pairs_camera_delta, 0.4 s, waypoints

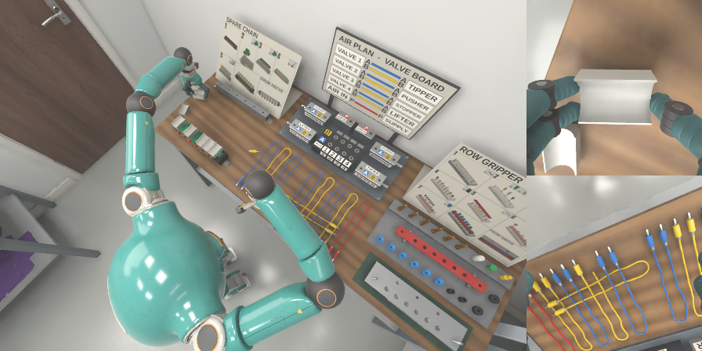R 5 106 836, 6 36 93, -51 -79 34, 126, tips 0 -75 146, 12 74 147, -12 74 147. L -317 -398 1249, 3 35 94, 97 22 -12, 53, tips 0 36 146, 12 -34 147, -12 -33 147. Base. Camera 1905, -6 -36 -93

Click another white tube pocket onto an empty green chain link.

R: position x=+0 y=+0 z=+0 | L: position x=+1 y=+14 z=-47 rotation rx=+0.1 ry=+5.3 rz=+13.0 grip=-15 thumb thumb_x=+0 thumb_y=-3 thumb_z=+0 index index_x=+0 index_y=+2 index_z=+0 middle middle_x=+0 middle_y=+2 middle_z=+0 | base forward=+0 left=+0 turn_left=+0.0
